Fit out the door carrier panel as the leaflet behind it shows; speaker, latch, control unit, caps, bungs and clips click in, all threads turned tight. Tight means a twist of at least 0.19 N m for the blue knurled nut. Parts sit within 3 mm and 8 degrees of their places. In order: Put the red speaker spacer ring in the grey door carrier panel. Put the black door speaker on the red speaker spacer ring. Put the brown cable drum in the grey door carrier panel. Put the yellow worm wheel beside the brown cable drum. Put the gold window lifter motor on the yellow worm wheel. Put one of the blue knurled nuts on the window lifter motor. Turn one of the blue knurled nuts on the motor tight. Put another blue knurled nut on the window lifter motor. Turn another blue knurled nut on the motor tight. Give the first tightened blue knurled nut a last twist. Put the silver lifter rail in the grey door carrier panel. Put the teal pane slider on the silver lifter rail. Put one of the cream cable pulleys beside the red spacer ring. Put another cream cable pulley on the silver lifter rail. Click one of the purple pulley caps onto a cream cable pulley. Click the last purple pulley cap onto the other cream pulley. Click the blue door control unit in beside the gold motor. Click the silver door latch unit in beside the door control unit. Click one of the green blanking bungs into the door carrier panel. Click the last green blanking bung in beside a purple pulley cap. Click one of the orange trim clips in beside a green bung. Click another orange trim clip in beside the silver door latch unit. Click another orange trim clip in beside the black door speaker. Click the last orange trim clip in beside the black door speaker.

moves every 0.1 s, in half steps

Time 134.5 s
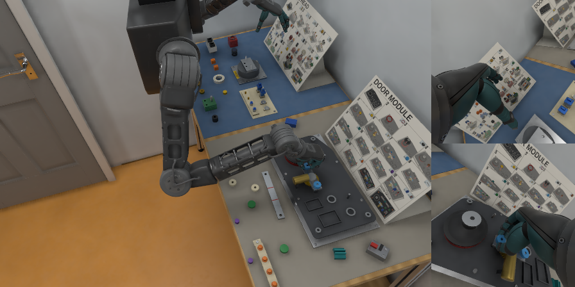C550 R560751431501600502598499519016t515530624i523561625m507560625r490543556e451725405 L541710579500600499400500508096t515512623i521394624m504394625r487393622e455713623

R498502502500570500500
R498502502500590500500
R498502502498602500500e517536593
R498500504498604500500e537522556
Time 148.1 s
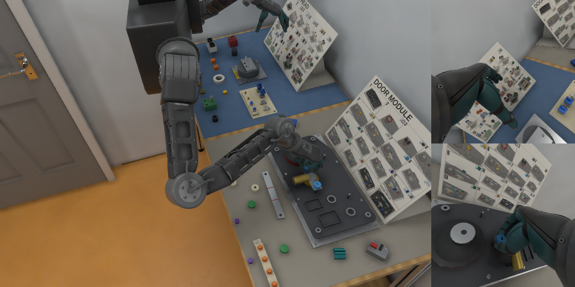C550 R559752431501600502594499467016t515531624i524562625m506562624r490543556e463702378 L541710579500600499400500508096t515512623i521394624m504394625r487393622e455713623

R502498502498618500500
R502498502498614500500e557596617
R502498502498586500500
R502498502498552500500
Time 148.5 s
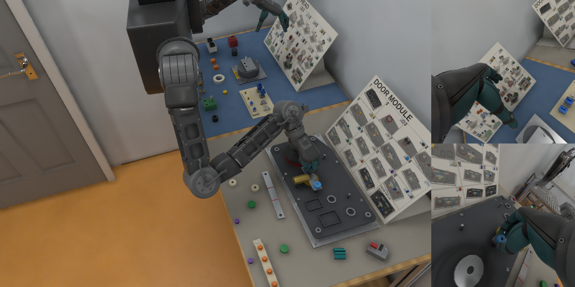C550 R560752431502600500553499415016t514531624i524562625m506562624r490543556e471722400 L541710579500600499400500508096t515512623i521394624m504394625r487393622e455713623

R502500500498532502500
R502500500500528502500
R502498500500526502500
R504498502500526500500e509522548
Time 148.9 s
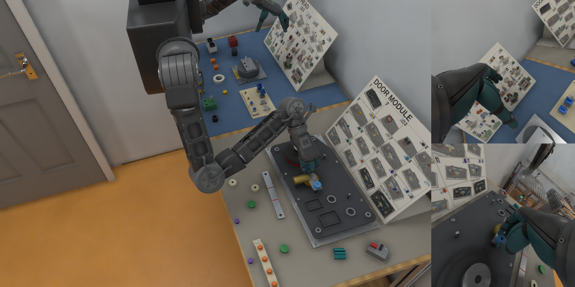C550 R560752431502600500535499406016t514531624i524562625m506562624r490543556e474725407 L541710579500600499400500508096t515512623i521394624m504394625r487393622e455713623

R506498502500526500500t505517495m500495498e492544603
R502500500500526500500e482550631
R500500500500528502500t504513496i498494498m500496499e491536623
R502500500498538502500t501504499i499498499m500499499e506522632
